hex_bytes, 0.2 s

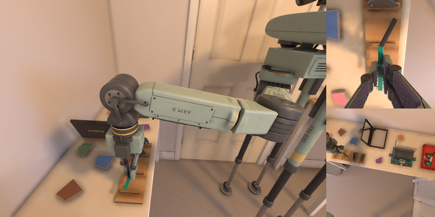R -84 371 291, 0 100 0, 100 0 -5, 8. Base. Camera 440, 2 48 87, 100 -3 0

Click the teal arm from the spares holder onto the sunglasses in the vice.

8267F57EC7FB8007E2FFF800800800
